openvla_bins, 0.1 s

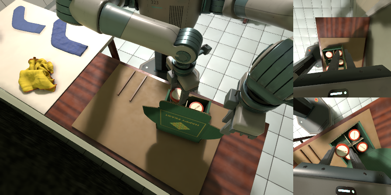R 121 -12 678, 7 47 88, 41 79 -45, 59. L 223 79 485, 8 46 88, -36 84 -41, 22. Camera 746, -7 -46 -88

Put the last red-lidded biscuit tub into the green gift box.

128 127 129 128 128 128 112 128 128 128 128 128 128 44
